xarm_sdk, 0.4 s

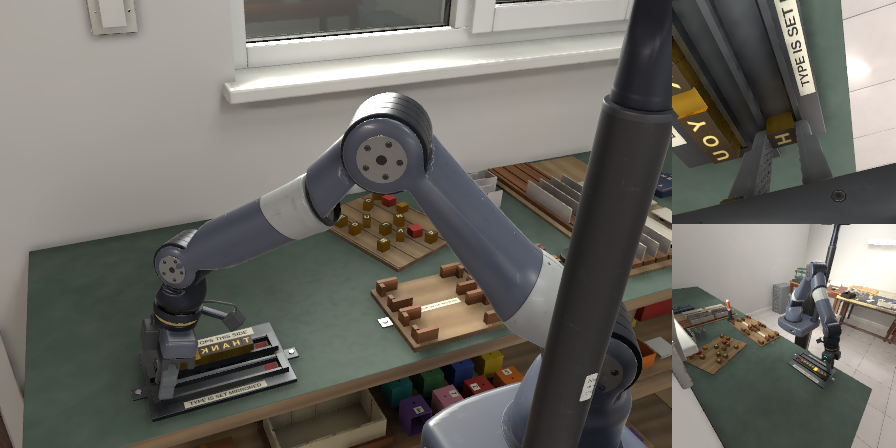R 357 510 35, 0 25 -97, -100 -1 0, 24. Base. Camera -387 526 728, 80 -32 -50, -36 -93 1
arm.set_servo_cartesian([357.2, 510.4, 34.7, -179.8, 14.7, -89.2])
arm.set_gripper_position(184)
base.move(0.0, 0.0, 0.0)

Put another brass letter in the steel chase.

arm.set_servo_cartesian([356.7, 510.9, 34.9, -179.8, 14.7, -89.2])
arm.set_gripper_position(294)
base.move(-0.1, -0.2, 0.0)
